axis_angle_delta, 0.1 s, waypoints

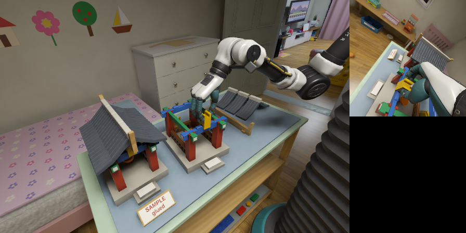R 488 -262 217, 0 2 -100, 96 28 1, 22, tips 15 28 124, 24 64 125, 7 65 124, -10 42 56, -22 42 51. Base. Camera 660 210 545, -12 -83 -55, -98 18 -7

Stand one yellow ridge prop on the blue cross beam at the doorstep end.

position: 0.0 0.0 -0.5; rotation: -0.03 0.99 0.14 0.1; gripper: 0.9; thumb: 0.3 2.2 -0.7; index: -0.2 -1.1 -0.4; middle: 0.0 -0.8 -0.3; ring: 0.0 0.0 0.0; little: 0.0 0.0 0.0
base: 0.0 0.0 0.0
